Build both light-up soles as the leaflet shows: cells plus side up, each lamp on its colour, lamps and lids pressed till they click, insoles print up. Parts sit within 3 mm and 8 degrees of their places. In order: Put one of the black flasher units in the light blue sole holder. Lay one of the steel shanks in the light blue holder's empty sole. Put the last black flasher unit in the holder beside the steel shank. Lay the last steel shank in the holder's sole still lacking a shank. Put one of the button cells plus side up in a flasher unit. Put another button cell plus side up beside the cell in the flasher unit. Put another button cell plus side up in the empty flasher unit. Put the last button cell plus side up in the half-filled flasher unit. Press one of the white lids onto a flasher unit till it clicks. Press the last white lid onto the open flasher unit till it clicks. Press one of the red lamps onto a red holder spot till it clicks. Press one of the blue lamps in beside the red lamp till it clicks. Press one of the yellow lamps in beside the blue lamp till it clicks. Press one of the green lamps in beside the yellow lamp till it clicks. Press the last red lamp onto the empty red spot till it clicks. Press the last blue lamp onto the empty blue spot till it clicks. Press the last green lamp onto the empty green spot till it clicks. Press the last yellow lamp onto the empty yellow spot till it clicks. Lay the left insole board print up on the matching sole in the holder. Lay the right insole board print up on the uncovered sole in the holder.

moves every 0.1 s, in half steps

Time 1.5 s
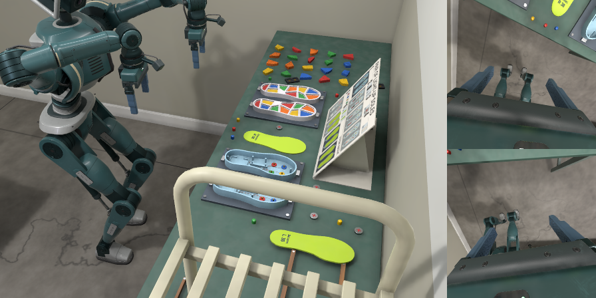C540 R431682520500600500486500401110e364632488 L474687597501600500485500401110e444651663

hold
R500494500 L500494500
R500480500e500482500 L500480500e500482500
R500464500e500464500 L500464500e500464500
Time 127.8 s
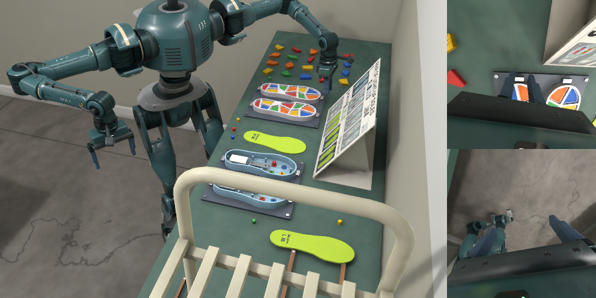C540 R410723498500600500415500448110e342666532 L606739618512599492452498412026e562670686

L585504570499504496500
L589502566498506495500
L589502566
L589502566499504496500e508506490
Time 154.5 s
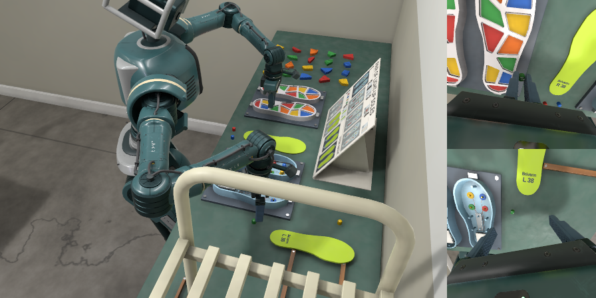C540 R520723450500600500505500400110e457666406 L543736587501600500467500406013e504669651

L489500390500510500500
L490500392498510499500
L491498390497510501500
L489498390500510500500
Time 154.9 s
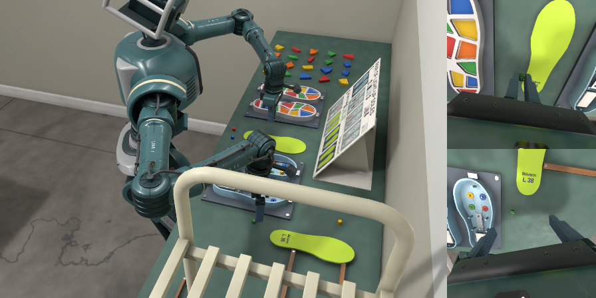C540 R520723450500600500505500400110e457666406 L541736564500600499460500408013e516670635

L489500390500510500500e538502407
L489500390498510499500e531504403
L491498390498510499500e524502405
L489500391500510500500
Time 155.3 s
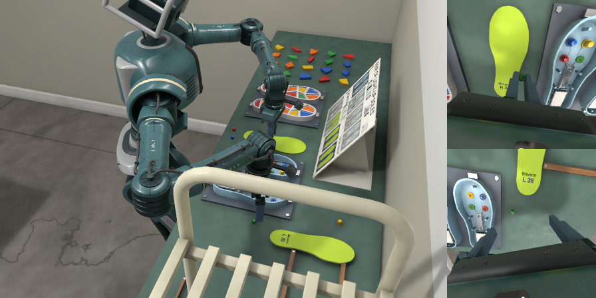C540 R520723449500600500505500400110e458665406 L538736541500600499454499411013e523671614

L489498391500510500500
L489498391498510499500
L490502394498508499500
L492512405498508499500
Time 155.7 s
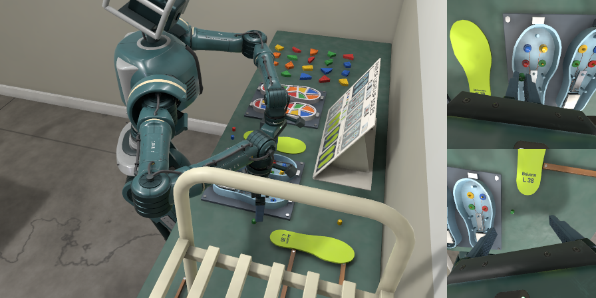C540 R520723449500600500505500400110e457666406 L536736518500600499448499415013e524673592

L491520424498508499500e487510425
L496516458
L499506485
hold
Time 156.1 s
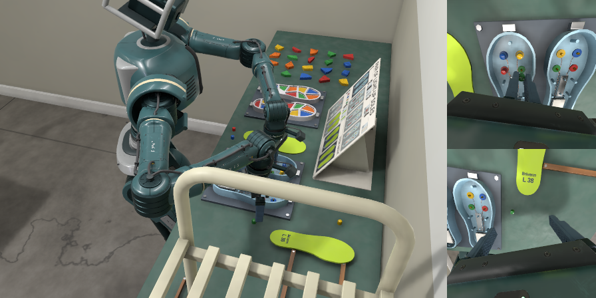C540 R520723449500600500505500400110e457665406 L535739507500600499445499417013e522674581

hold
L499516502
L499532502503500499500
L500536500
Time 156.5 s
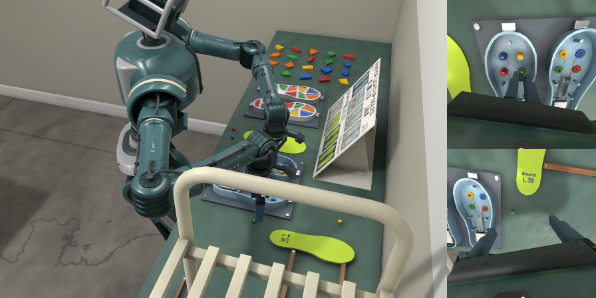C540 R520723449500600500505500400110e457666406 L535742508500600499445500417013e522676581

L500526500
L498520499
L500520500
L500522500
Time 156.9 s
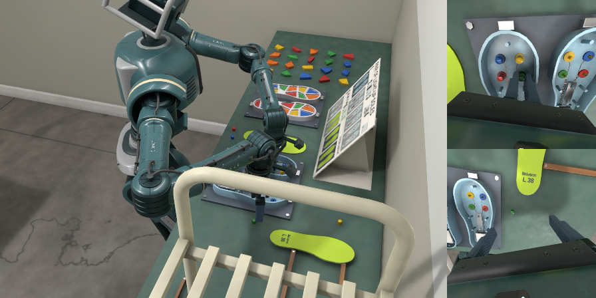C540 R520723449500600500505500400110e457665406 L535747507500600500445500417013e521679580

L499526502
L499528502
hold
hold
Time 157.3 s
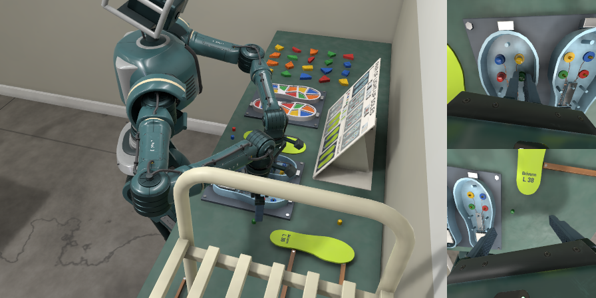C540 R519723450500600500505500400110e457665406 L535747507501600499445500417013e521679580

L499514502
L499502502501500503510
L499500502499500502507
hold
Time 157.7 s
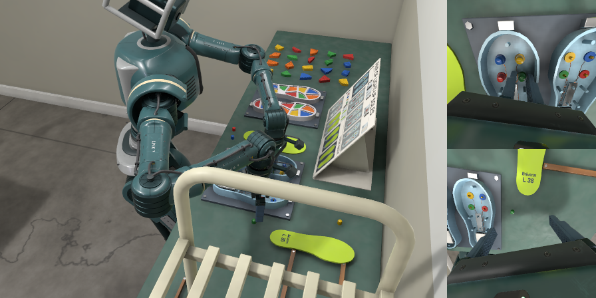C540 R520723449500600500505500400110e457666406 L535747508500600499445499417020e521679581

hold
R500500506500500500460 L500494500
R497506537500500500460 L500472500
R493512572500502500460 L499446508500498500500e509464512
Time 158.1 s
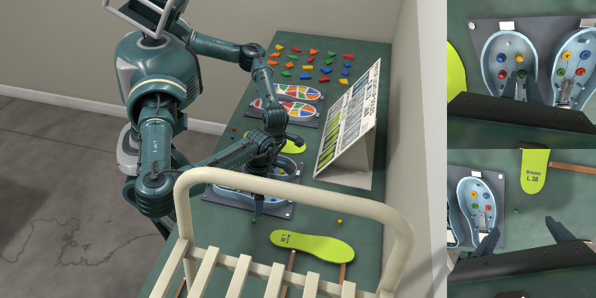C540 R519724455500600500505500400091e459666407 L535743508500600499445499417020e522678581

R490516597500502500460 L494442540500494500500
R488518608500502500460 L488452574500488500500
R488516613500502500460 L484468596502486501500
R489516611500502500460 L481482604502486501500
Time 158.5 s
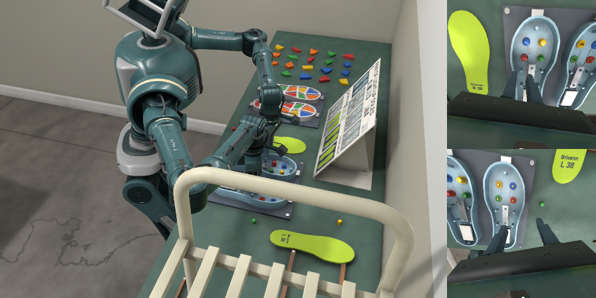C540 R516727477500600500503500400055e477668410 L532734523501600499452500412020e524672595

R489518611500502500466e616512551 L480488608500486500500e498484610
R489518611500504500500 L482490608500486500500e489486605
R491516612 L482490608501484503500e481490604
R489516611 L480490608501484503500e474486601
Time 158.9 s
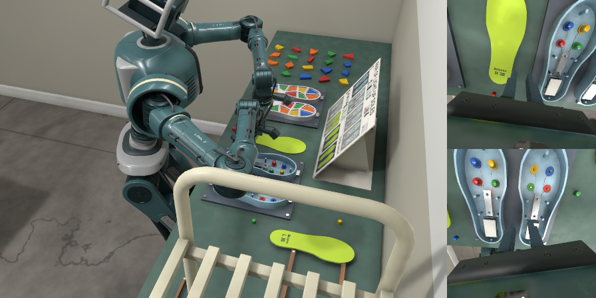C540 R513731501500600500502500400026e502670424 L528732546501600499462499408020e522669618

R488518613502502501500 L480490608502486501500e465490602
R488516613502504501500 L480490606500486500500e457488601
R490518614 L480490606500486500500e447492598
R491518612501502498500 L480490608502486501500e438492599
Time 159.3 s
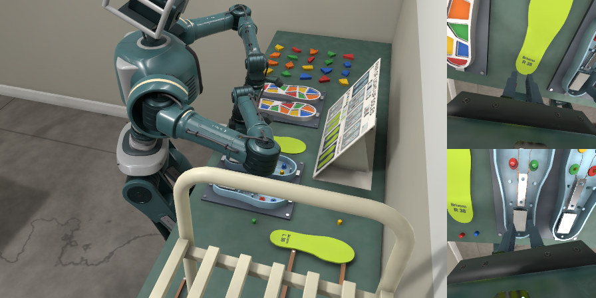C540 R511734525499600500499500400026e520676447 L524730568501600499471500404020e513667640

R488516613501502498500 L482486606502486501500e429490595
R487516612 L480490606502486501500e419492592
R488516613502502501500 L480490606500486500500e409496586
R489516611 L480488606500486500500e402496577
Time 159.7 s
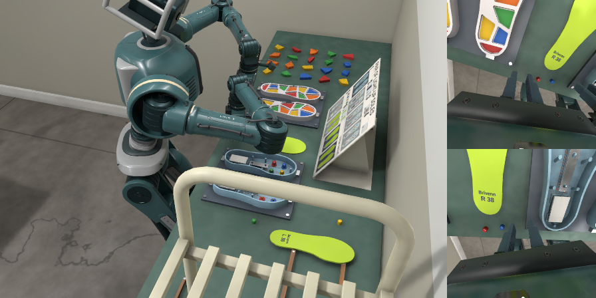C540 R508738549499600500498500400026e528680473 L519727591501600499481499402020e495665659

R489518611501502498500 L480488606502486501500e395496570
R490520609501502498500 L480490606502484501500e391500560
R490526597 L480490606500484500500e387500548
R493530576502502501500 L480488606500486500500
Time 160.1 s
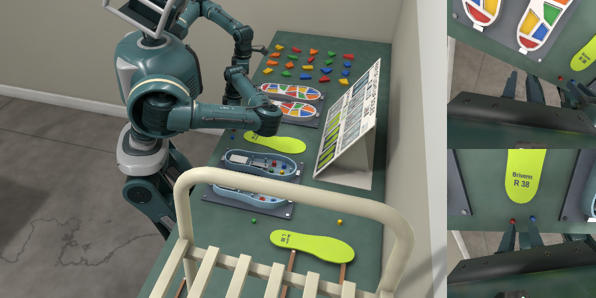C540 R505743570500600500496500400026e527684496 L515725613502600499492499400020e472665672

R497522544 L480488606502486501500
R499508515 L480490606502486501500
L481490598500486500500
L482492583500488500500
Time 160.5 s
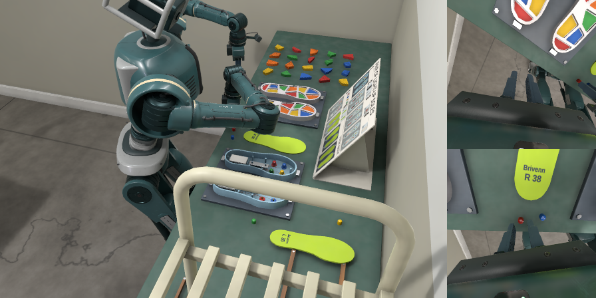C540 R505745574500600501496501400026e526685501 L511723634502600499502499400020e449666676

L490494550
hold
L502500501
R500500500
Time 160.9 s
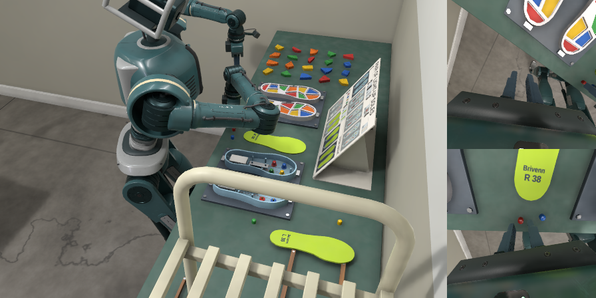C540 R505745574500600501496501400026e526685501 L510722639502600500504500400020e444666676

hold
hold
R499518502501500498500
R499534504
R497536501
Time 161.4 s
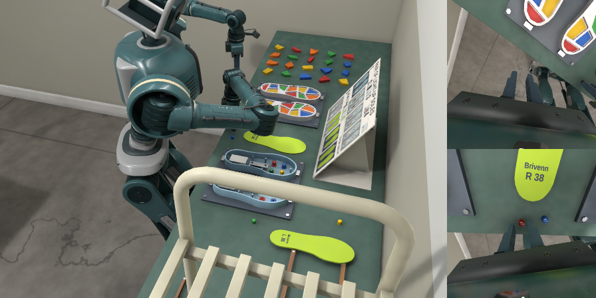C540 R504749574501600501496501400026e525687501 L510722639502600500504500400020e444666676

R498530499
R500518500
hold
hold
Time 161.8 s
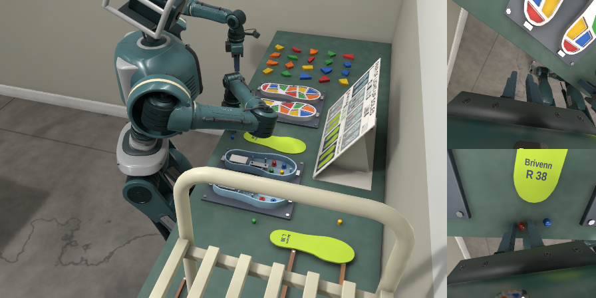C540 R504752574501600501496501400026e525689501 L510722639502600500504500400020e444666676

R500500500500500500474
hold
hold
hold
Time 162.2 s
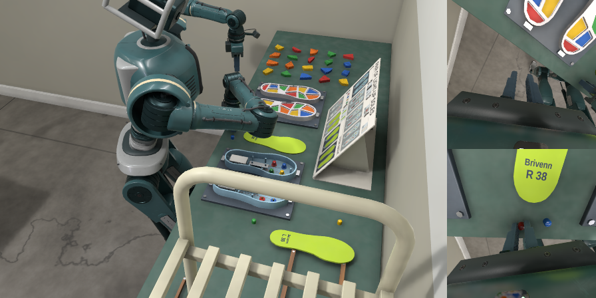C540 R504752574501600501496501400013e525689501 L510722639502600500504500400020e444666676

hold
hold
R502470490500502500500
R505444474500504500500
R512444443500506500500
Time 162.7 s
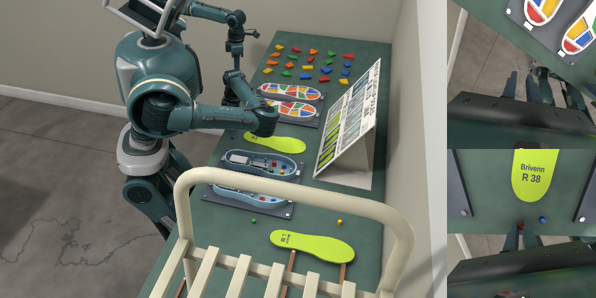C540 R505746572501600501494501400012e526687499 L510722639502600500504500400020e444666676

R518460417500506500500
R521476401500508500500
R520488399497508501500
R521492397497508501500e494482395
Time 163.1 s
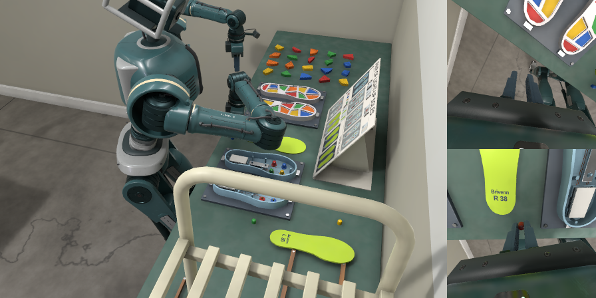C540 R509740553501600501489501401012e528684479 L510722639502600500504500400020e444666676

R521494397498508499500e486480393
R521494397500508500500e476482391
R521494397500508500500
R521492397499508502500
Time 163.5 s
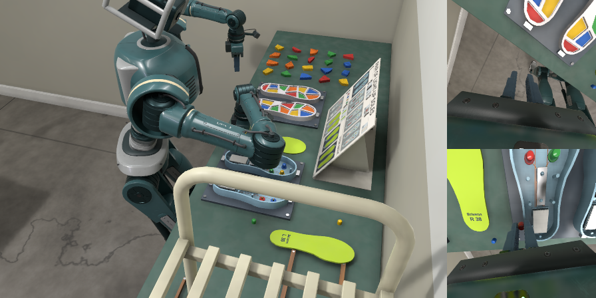C540 R514739531501600501483502401012e524680455 L510722639502600500504500400020e444666676

R521492397497506501500
R521492397498506499500
R521492397500508500500
R521494397500508500500e425474415
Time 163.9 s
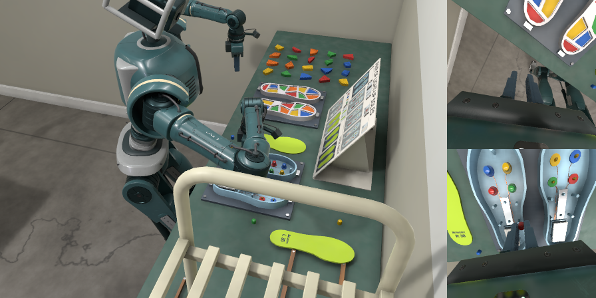C540 R519737509501600501478501402012e511676433 L510722639502600500504500400020e444666676

R521494397498508499500
R521494397498508499500
R520498399500508500500
R518512415500506500500
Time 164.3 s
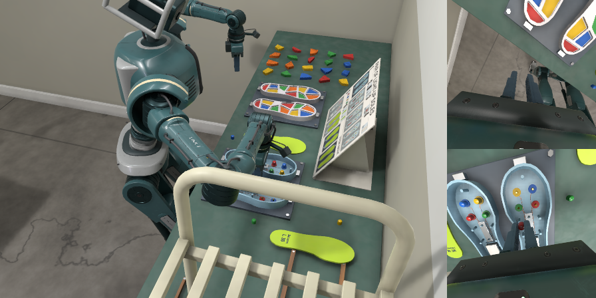C540 R524736487501600501473501404012e493672418 L510722639502600500504500400020e444666676

R513524436499506502500
R507520464
hold
hold
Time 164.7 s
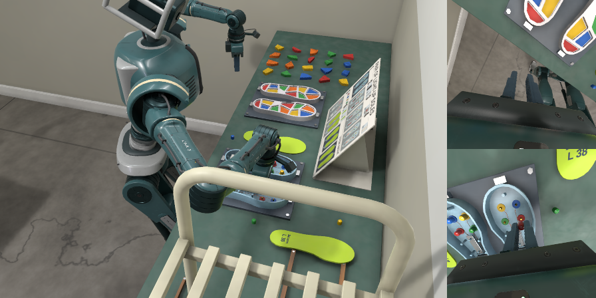C540 R526740478500600501470501405012e487672414 L510722639502600500504500400020e444666676

hold
hold
hold
R501500503
hold
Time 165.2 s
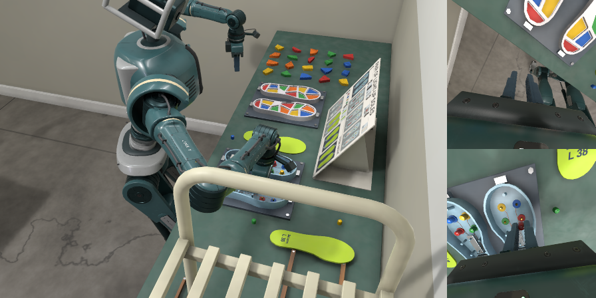C540 R526740479501600501470501405012e487672414 L510722639502600500504500400020e444666676

hold
hold
R498518499
R499534497
R501534498
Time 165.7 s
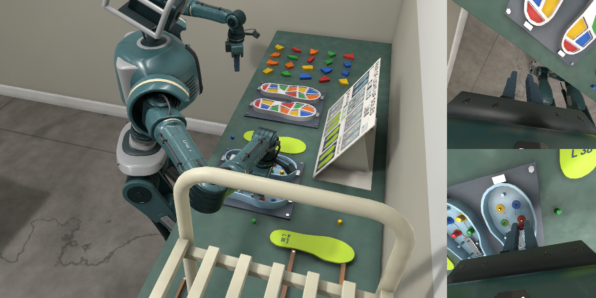C540 R526743479500600501470501405012e487673415 L510722639502600500504500400020e444666676

R500526500
R500522500
R500520500
R500520500
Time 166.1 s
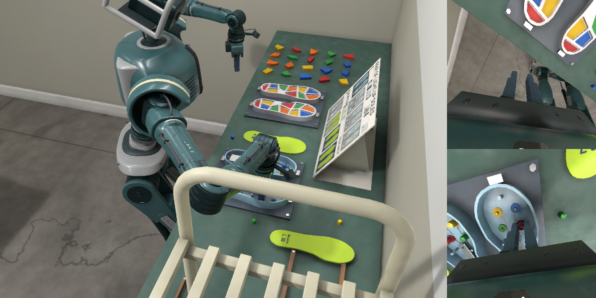C540 R526748479501600501470501405012e488674415 L510722639502600500504500400020e444666676

R500524500
R498526499500500500500
R498526499
hold
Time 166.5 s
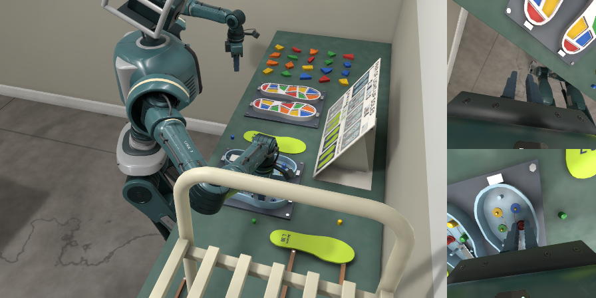C540 R526748479502600500470501405012e488675415 L510722639502600500504500400020e444666676

hold
R500512500 L503500499
R500502500501500503510
R500500500502500501507
R500498500500500500500
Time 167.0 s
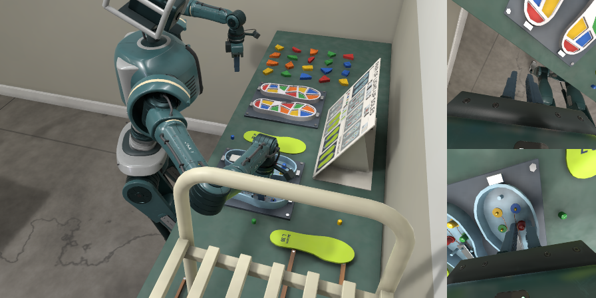C540 R526748479501600501470501405022e488675415 L510722639502600500504500400020e444666676

hold
R500494500
R499472502
R498448510e503480499
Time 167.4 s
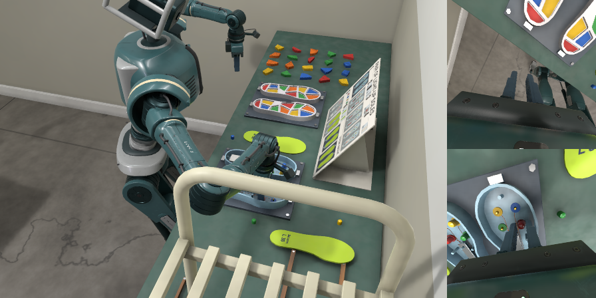C540 R526746479501600500470501405019e487674415 L510722639502600500504500400020e444666676

R489448541e527480512
R481462576500500500506e557494531
R475484597
R475498604
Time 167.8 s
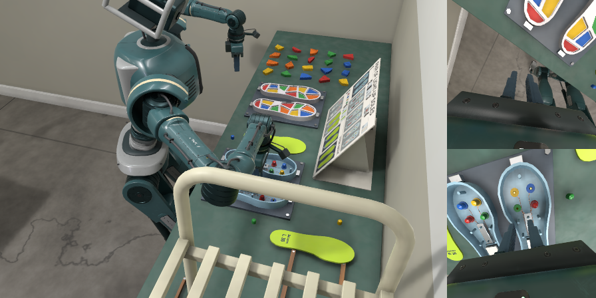C540 R522737492501600500470501405025e497673421 L510722639502600500504500400020e444666676

R473506603
R475506604
R475506604
R475506604e570518600
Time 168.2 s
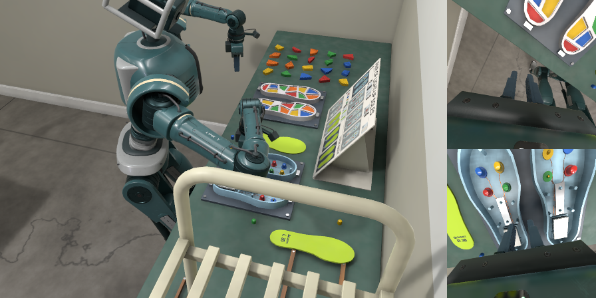C540 R516738514501600500470501405025e514678438 L510722639502600500504500400020e444666676

R472506605
R475506604
R475506604
R475508604
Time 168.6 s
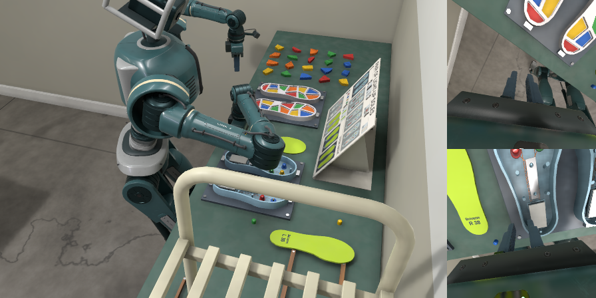C540 R510740536501600500470501405025e525682462 L510722639502600500504500400020e444666676

R472508605
R474508601e512508613
R478518588e502514594
R483526568e495518571
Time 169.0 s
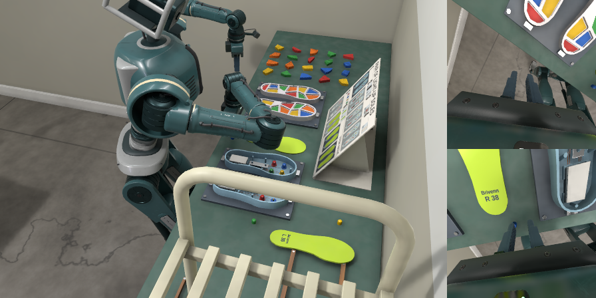C540 R504742557501600500470501405025e528685485 L510722639502600500504500400020e444666676

R489522536
R497508514
hold
hold
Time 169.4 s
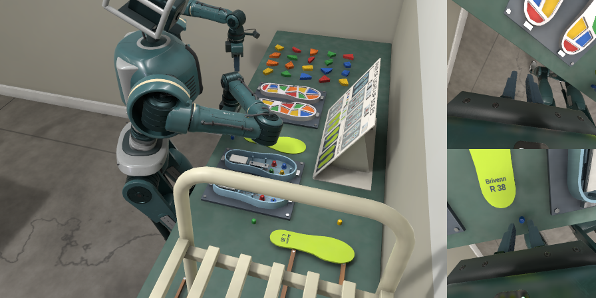C540 R503745562501600501470501405025e527687490 L510722639502600500504500400020e444666676

hold
hold
R501500498
hold
R501500498
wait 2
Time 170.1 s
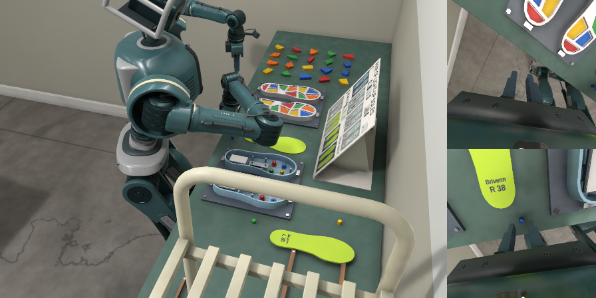C540 R503745562501600501470501405025e527687489 L510722639502600500504500400020e444666676

R498518499
R498534499
R500538500
R501530498
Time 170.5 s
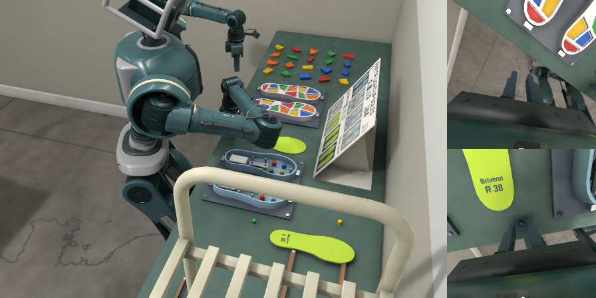C540 R503750562501600501470501405025e526690489 L510722639502600500504500400020e444666676

R501518498
R500506500
hold
R500498500500500500474
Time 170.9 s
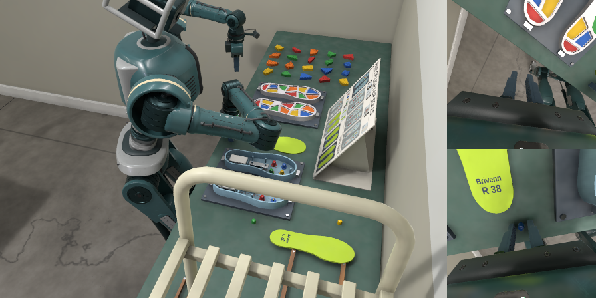C540 R503752561501600501470501405025e526691489 L510722639502600500504500400020e444666676

R500500500
R500500500
hold
hold
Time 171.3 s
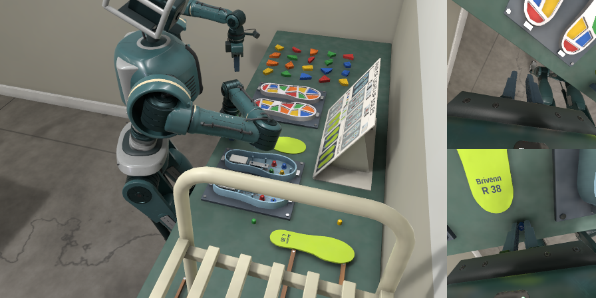C540 R503752561501600501470501405013e526691489 L510722639502600500504500400020e444666676

hold
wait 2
R503468491500504500500
R509440476500508500500
R520440446500514500500
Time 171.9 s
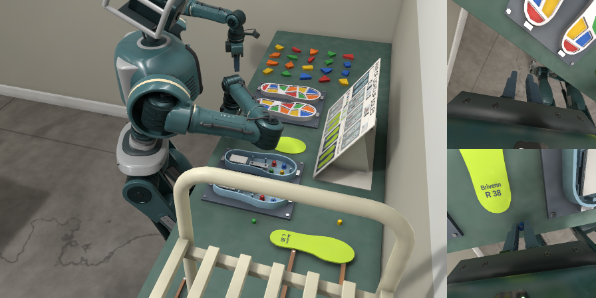C540 R504744558501600501466502406013e527688486 L510722639502600500504500400020e444666676

R530456417500516500500e504466412
R534474402500516500500
R535486398498516499500
R536494396497518501500
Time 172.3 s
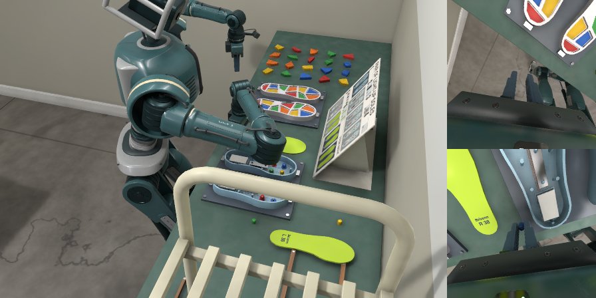C540 R512739537501600501455501411013e526683465 L510722639502600500504500400020e444666676

R538494397497518501500
R538494397500516500500
R536494396500516500500e445478399
R534494395500516500500e439474405
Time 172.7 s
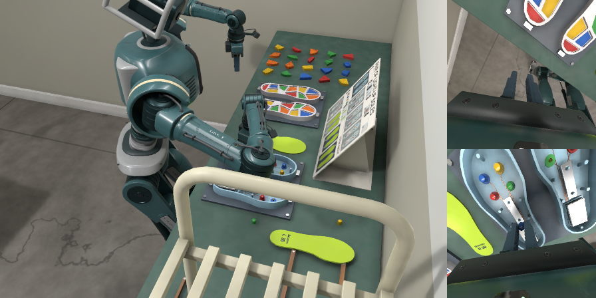C540 R520738515501600501444501417013e517680442 L510722639502600500504500400020e444666676

R536494396498518499500e434476412
R536494396498518499500e432476424
R538492397500516500500e427480431
R536494396500516500500e426484439
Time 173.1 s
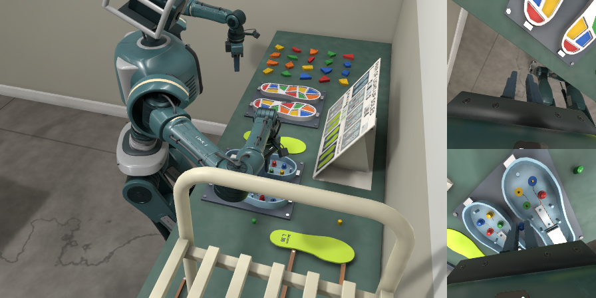C540 R529736493501600501434501425013e502675425 L510722639502600500504500400020e444666676

R535498400500518500500e434484453
R532510414498516499500
R525524432498512499500
R514520462
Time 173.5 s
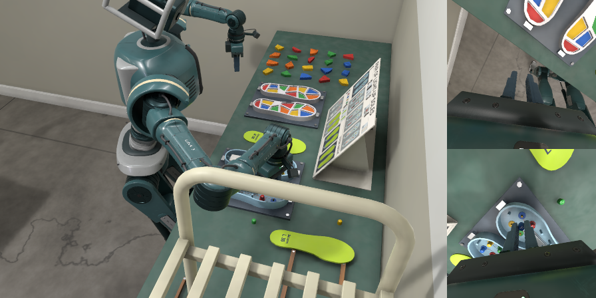C540 R535739477501600500427501432013e491673416 L510722639502600500504500400020e444666676

R505508487500502500500
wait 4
R499500502
hold
R499500502
hold
hold
